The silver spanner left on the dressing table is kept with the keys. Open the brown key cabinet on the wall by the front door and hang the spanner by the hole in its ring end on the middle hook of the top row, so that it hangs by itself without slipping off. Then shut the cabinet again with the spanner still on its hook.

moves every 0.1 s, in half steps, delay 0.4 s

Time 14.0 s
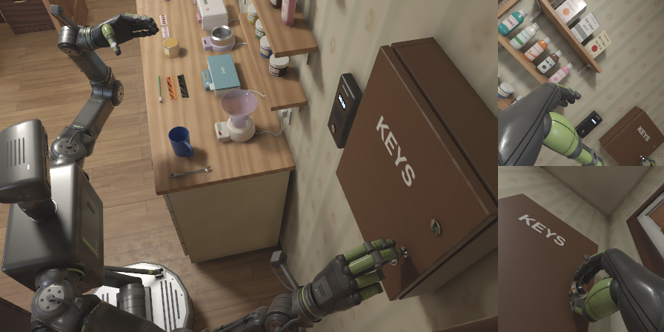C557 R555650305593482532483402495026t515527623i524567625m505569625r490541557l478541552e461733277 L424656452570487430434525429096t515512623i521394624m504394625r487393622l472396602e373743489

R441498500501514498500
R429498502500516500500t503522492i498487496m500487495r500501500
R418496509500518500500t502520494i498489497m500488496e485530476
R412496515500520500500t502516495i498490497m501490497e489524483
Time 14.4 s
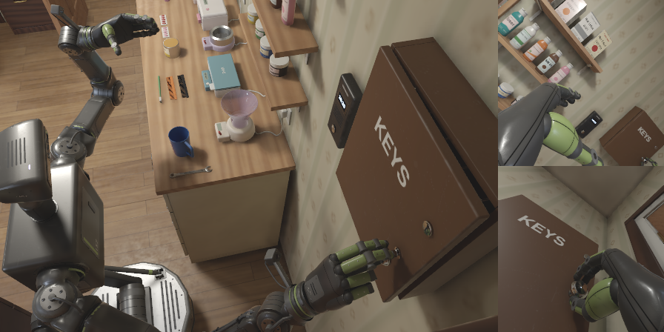C557 R551650304594483528484401495026t515527623i524567625m505569625r490542556l478542551e460736274 L424656452570487430434524429096t515512623i521394624m504394625r487393622l472396602e373743489

R404496525500522500500e495522496
R403496533500524500500e502512507
R404498544501526498500t502519495e509506522
R407496552501526498500t502517495e516496533
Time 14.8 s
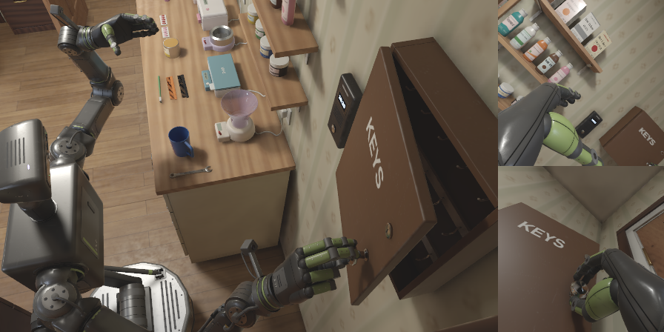C557 R537650305597483517483402497026t515527623i524567625m505569625r490543556l478542551e458743271 L424656452570487430434525429096t515512623i521394624m504394625r487393622l472396602e373743489

R411496559500524500500t503519494e523486555
R417496566500524500500e525478566
R422496574500524500500
R429498579500524500500t504523493i498488497m499490497
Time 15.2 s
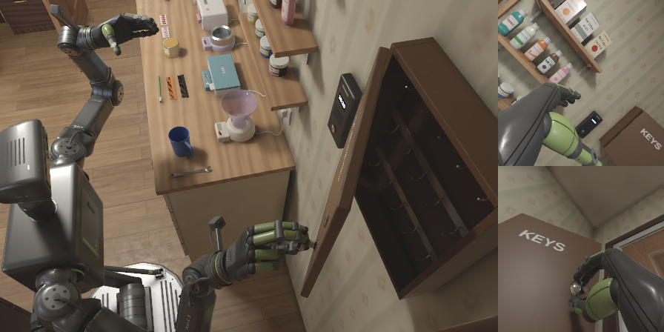C557 R517650312598482499482402500027t515526623i524567625m507569625r490543556l478542551e458746272 L424656452570487430434525429096t515512623i521394624m504394625r487393622l472396602e373743489

R438498584500524500500t504526491i498487496m499488496
R445498589498524499500t505527491i498486496e510464597
R452498593498524499500e503462599
R459496596500524500500t505525492i497487496m500489497e495466604
